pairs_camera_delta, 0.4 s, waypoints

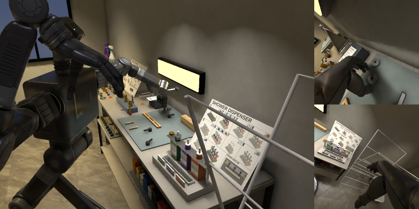R -155 -29 583, 2 93 37, 97 -11 22, 96, tips 15 -12 123, 21 106 124, 4 106 125, -13 107 122, -28 104 102. L 54 19 1773, 3 93 37, 5 37 -93, 45, tips 15 -17 124, 24 -76 125, 6 -77 126, -10 -40 66, -22 -39 60. Base. Camera 736, -2 -93 -37

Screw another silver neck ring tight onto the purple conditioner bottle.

R: position x=+0 y=+0 z=+0 thumb thumb_x=+0 thumb_y=+0 thumb_z=+0 | L: position x=+1 y=+30 z=+11 grip=+1 thumb thumb_x=+0 thumb_y=-1 thumb_z=+0 index index_x=+0 index_y=+1 index_z=+0 middle middle_x=+0 middle_y=+0 middle_z=+0 ring ring_x=+0 ring_y=+0 ring_z=+0 little little_x=+0 little_y=+0 little_z=+0 | base forward=+0 left=+0 turn_left=+0.0
